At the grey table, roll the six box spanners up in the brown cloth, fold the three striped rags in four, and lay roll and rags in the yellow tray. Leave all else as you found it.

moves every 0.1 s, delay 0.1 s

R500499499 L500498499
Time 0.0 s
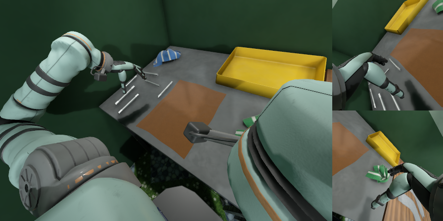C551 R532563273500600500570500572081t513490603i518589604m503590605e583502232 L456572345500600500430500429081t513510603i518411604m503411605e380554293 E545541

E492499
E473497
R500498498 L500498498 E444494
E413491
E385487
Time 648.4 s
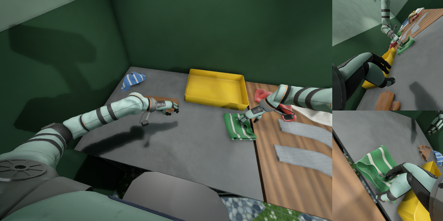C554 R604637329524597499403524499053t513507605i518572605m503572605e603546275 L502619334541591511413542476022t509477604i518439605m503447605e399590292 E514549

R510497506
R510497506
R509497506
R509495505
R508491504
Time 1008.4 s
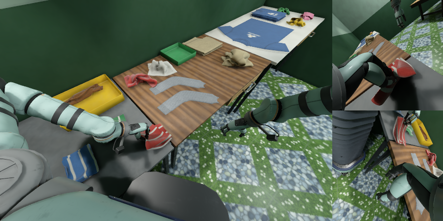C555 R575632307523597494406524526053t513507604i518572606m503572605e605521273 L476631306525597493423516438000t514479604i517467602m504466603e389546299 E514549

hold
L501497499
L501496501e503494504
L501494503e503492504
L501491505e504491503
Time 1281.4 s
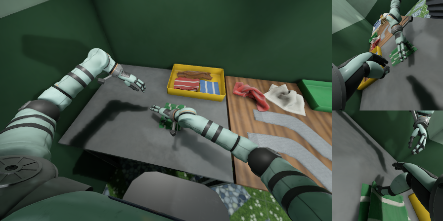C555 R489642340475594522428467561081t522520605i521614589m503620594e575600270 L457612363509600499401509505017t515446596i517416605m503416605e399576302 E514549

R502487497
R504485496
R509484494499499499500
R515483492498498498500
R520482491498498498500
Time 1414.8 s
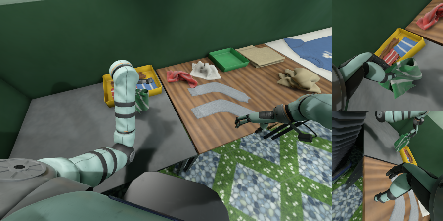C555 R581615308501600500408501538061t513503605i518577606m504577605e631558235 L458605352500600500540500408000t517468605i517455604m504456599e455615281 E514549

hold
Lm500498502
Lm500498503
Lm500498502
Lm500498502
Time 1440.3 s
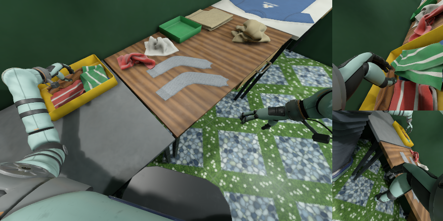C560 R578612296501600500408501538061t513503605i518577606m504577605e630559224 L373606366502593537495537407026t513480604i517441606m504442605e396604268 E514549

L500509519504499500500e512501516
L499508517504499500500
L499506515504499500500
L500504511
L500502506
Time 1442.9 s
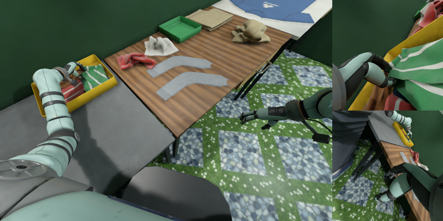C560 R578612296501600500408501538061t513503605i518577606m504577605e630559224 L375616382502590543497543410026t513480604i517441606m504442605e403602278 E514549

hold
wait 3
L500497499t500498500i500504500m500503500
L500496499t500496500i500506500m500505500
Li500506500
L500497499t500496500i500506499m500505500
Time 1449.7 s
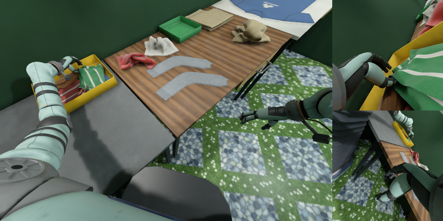C560 R578612296501600500408501538061t513503605i518577606m504577605e630559224 L369612390505589546490547412027t513480604i518441605m503441605e400593287 E514549

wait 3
L500497499
L499496499
L499496498
hold
L500497498
L500496498
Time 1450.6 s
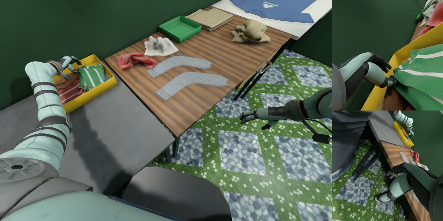C560 R578612296501600500408501538061t513503605i518577606m504577605e631559224 L369612389505589546490547412027t513480604i518441605m503441605e399592287 E514549

hold
hold
L500498499
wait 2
L499498498
L499497497
L498497495
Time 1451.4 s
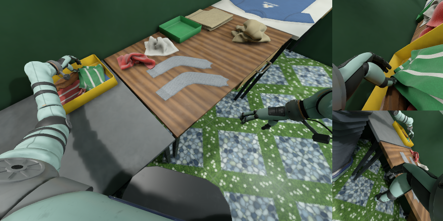C560 R578612296501600499408501538061t513503605i518577606m504577605e630559224 L369611389505589546490547412027t513480604i518441605m503441605e399592287 E514549

L496497494
L495496494
L495496493
L496495492
L496494492499500500500
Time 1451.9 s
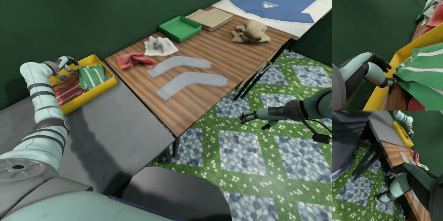C560 R578612296501600499408501538061t513503605i518577606m504577605e631559224 L367610386505589546490546412027t513480604i518441605m503441605e397593285 E514549

L496492491498500500500
L497489489498501500500e498499498
L499487488497502500500
L499486488495502500500
L499486488495501501500
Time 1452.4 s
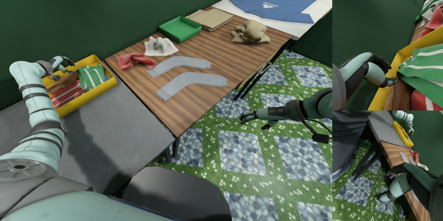C560 R578612296501600500408501538061t513503605i518577606m504577605e631560224 L365606382505590543489543411027t513480604i518441605m503441605e395593282 E514549

L499487490497501501500
L499490492498501500500
L499493494498501500500
hold
L500497499
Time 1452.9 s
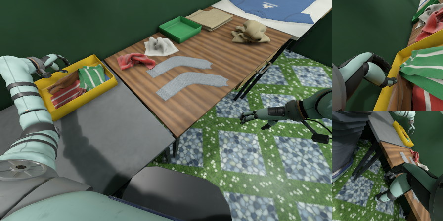C560 R578612296501600499408501538061t513503605i518577606m504577605e631560224 L364601377505593537487537408027t513480604i518441605m503441605e392591281 E514549

hold
hold
L502498496499502500500t500502500i500498500m500498500
L503499493498504501500
L505499489497507501500
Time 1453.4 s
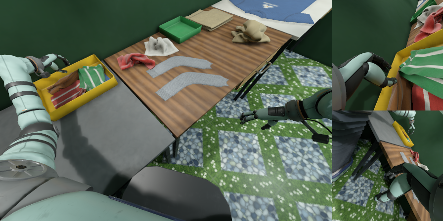C560 R578612296501600499408501538061t513503605i518577606m504577605e631560224 L364601376506593535485536408028t513481604i518440605m503440605e392591280 E514549

L506499485495511502500
L507499482493514503500
L508499481493515503500
L509499481493515502500
L509499480492515502500
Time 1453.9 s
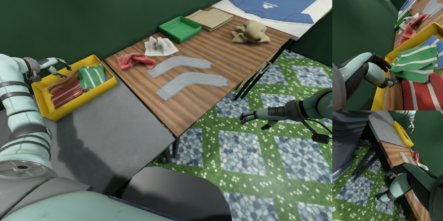C560 R578612296501600499408501538061t513503605i518577606m504577605e631560224 L368602367508597523462525411030t513482604i518439605m503439605e388589278 E514549

L510501480492515503500
L511502481493515504500
L512504481493515504500
L513506482493515504500
L513507484494514504500
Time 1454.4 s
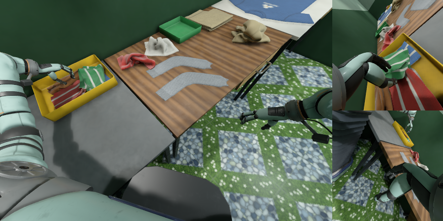C560 R578612296501600499408501538061t513503605i518577606m504577605e631560224 L374604356505600508437509423030t513482604i518439605m503439605e384586275 E514549

L512509485495512504500e501503499
L509511488496509503500
L506511493497506501500
L503510496499503500500
L501511498
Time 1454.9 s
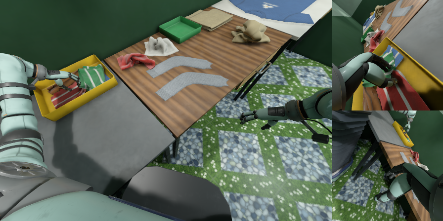C560 R578612296501600500408501538061t513503605i518577606m504577605e630560224 L379611350500600500424500435030t513482604i518439605m503439605e384588274 E514549

L501510498
L502508497
L503506495
L504505494
L505504494
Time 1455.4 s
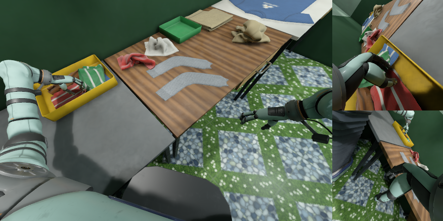C560 R578612296501600499408501538061t513503605i518577606m504577605e631560224 L380616349500600500424500436030t513482604i518439605m503439605e386591272 E514549

L505503494
L504503494
L505503494
L505502494
L504501494
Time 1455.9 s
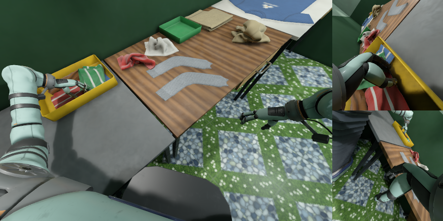C560 R578612296501600499408501538061t513503605i518577606m504577605e631560224 L382619346500600500424500435030t513482604i518439605m503439605e386594268 E514549

L503501495
L502500497
L501499498
hold
hold
L500495499
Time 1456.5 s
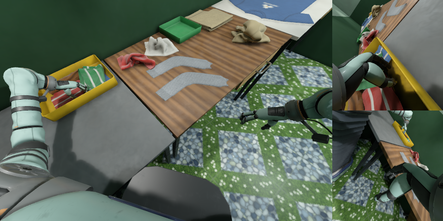C560 R578612296501600499408501538061t513503605i518577606m504577605e630560224 L384620345500600500424500435030t513482604i518439605m503439605e386596266 E514549

L500491499
L500485499e497496504
L500479498e495493504
L499476498e492489502
L498474497500499500500e491487501
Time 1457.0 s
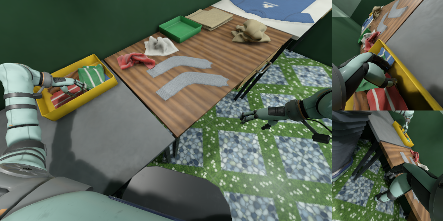C560 R578612296501600499408501538061t513503605i518577606m504577605e631559224 L383614344500600500424500435030t513482604i518439605m503439605e385593266 E514549

L496473493500497500500e490488497
L493474488500495500500
L489476483500492500500
L486476479500490500500
L484476476500489500500
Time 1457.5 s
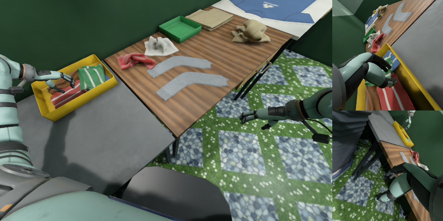C560 R578612296501600499408501538061t513503605i518577606m504577605e631559224 L380601340500600500429500429030t513482604i518439605m503439605e378587262 E514549

L484477475500488500500
L484477475500487500500e491492479
L484477476499488500500e492491481
L486479478499489500500e493490482
L488481481500491500500
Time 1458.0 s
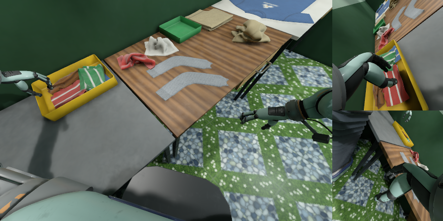C560 R578612296501600500408501538061t513503605i518577606m504577605e631560225 L371588327500600500447500415030t513482604i518439605m503439605e372582249 E514549

L490486485500493500500
L494491490500495500500
L498495495
hold
L500498499
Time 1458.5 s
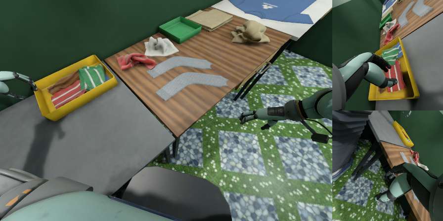C560 R578612297501600499408501538061t513503605i518577606m504577605e631560225 L367582320500600500458500409030t513482604i518439605m503439605e370579243 E514549

hold
L501498500t500503500i500498500m500497500
L502499504500498500500i500497500
L503501510500496500500t500503500
L505503519500494500500
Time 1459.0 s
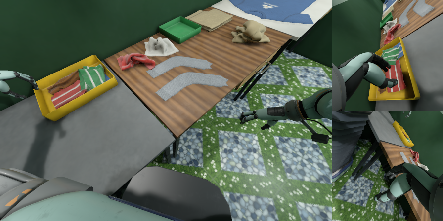C560 R578612297501600500408501538061t513503605i518577606m504577605e631560225 L367583322500600500460500408035t513484604i518437605m503437605e370579243 E514549

L507503527500491500500e503503521
L509504533500489500500e505503526
L511505537501488500500e506501527
L511505538501487500500e506499527
L510505537501487500500e507499529
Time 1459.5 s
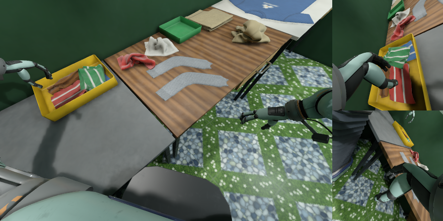C560 R578612296501600500408501538061t513503605i518577606m504577605e631560224 L371586339501600499478499402036t512485604i518436605m503436605e372579254 E514549

L510505537501487501500e509499529
L511505538501488501500e510498530
L510506535501489500500e511498529
L508507532501490500500e512499527
L506508528500491500500e513500524
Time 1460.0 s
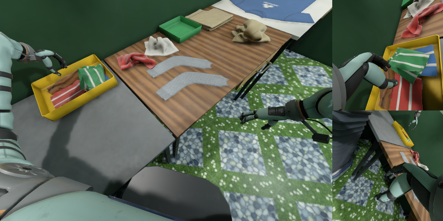C560 R578612296501600499408501538061t513503605i518577606m504577605e631560224 L376590360501600499501499400036t512485604i518436605m503436605e377577270 E514549

L505510524500492500500
L504510522500494500500
L503510521499495500500
L503511521499494500500
L504511521499494500500
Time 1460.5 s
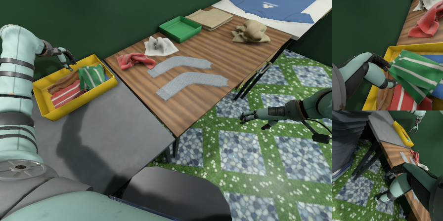C560 R578612296501600500408501538061t513503605i518577606m504577605e631559224 L378597375501600496515496401036t512485604i518436605m503436605e385577284 E514549

L504510521500495500500
L503511521500495500500
L503511521499494500500
L503510521499494500500
L504510519499495500500
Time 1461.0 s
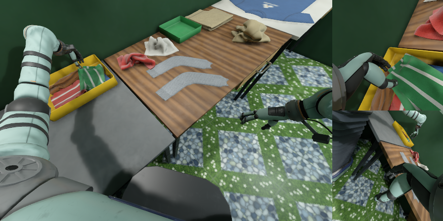C560 R578612296501600500408501538061t513503605i518577606m504577605e631559224 L380604387503600494525493404036t512485604i518436605m503436605e394574296 E514549

L503508516500496501500
L502505511500497501500
L501502506500498500500
L501500502
L501499500
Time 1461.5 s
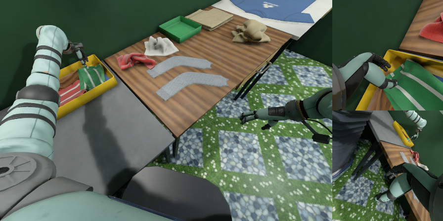C560 R578612296501600500408501538061t513503605i518577606m504577605e630559224 L381607393503600493530492405036t512485604i518436605m503436605e400570302 E514549

hold
hold
Lt501492500i500494500m500495500
Lt500494501i500493500m501493501
Lt500494501i500493500m501493501
Lt501493500i500493500m500493501
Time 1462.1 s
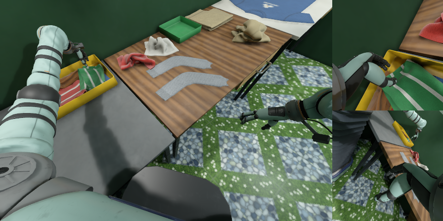C560 R578612296501600499408501538061t513503605i518577606m504577605e630559224 L381608393503600493530493405037t513480605i518430606m503431606e400570302 E514549

Lt501492499m500493500
Lt501491499i500495500m500494500
Lm500494499
Li500497500m500494499
Li500497500m500494499
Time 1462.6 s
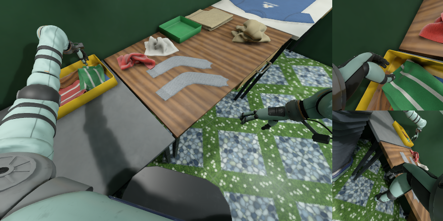C560 R578612296501600500408501538061t513503605i518577606m504577605e630559224 L381608393503600493530493405035t514470604i518423606m504422606e400570302 E514549

hold
Lt500499500i500498500
Li500498500
Lt500500501i500497500
L501500498500499500500t500501500i500497500
L502502499499499500500
L503504499
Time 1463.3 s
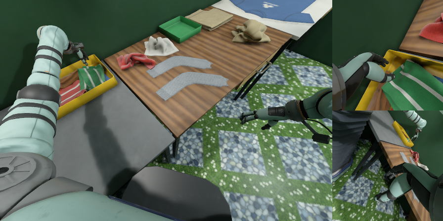C560 R578612296501600500408501538061t513503605i518577606m504577605e630559224 L381608393503600493531493405039t514469605i518418606m504417605e400571302 E514549

L504506499498500500500
L505507499498500499500t500499500
L505507499498500499500
L504508498
L503508498499500500500
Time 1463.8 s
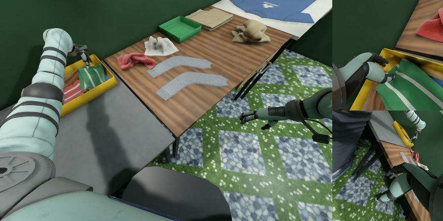C560 R578612296501600500408501538061t513503605i518577606m504577605e630559224 L383612393504599489531489406039t514469604i518417606m504417605e403570304 E514549

L501507498
L501506498
L501506498
L500506498
L500506498
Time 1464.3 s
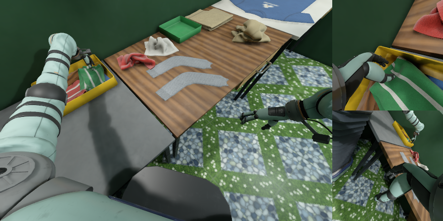C560 R578612296501600500408501538061t513503605i518577606m504577605e630559224 L384617393504599488531488406039t514469604i518417606m504417605e404571304 E514549

L501505498
L501503498
L500501498
hold
L501498498
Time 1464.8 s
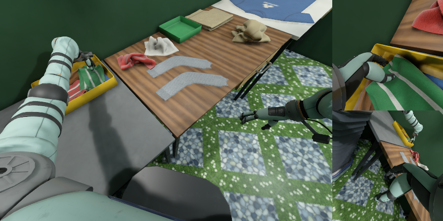C560 R578612296501600500408501538061t513503605i518577606m504577605e630559224 L384621393504599488531488406039t514469604i518417606m504417605e405572304 E514549

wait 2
Li500501500m500507500
Li500510502m500510500
Li501510502
Li501510501
Li500510501
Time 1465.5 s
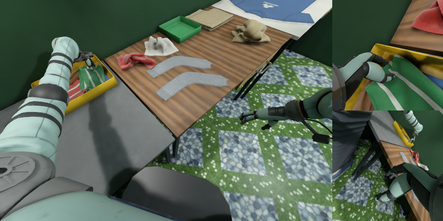C560 R578612296501600500408501538061t513503605i518577606m504577605e630559224 L384621393504599488531488406030t514469604i519425607m504426605e405572304 E514549

Li499510500
Lt500501500i499510500
Li500508499
Li500507499
hold
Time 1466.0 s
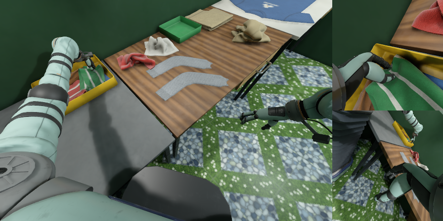C560 R578612296501600500408501538061t513503605i518577606m504577605e630559224 L384621393504599488531488406024t514469604i518439607m504427605e405572304 E514549

Li500504499
Li500503499
Li500503499
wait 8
Lt501493499i500505500
Li500510497
hold
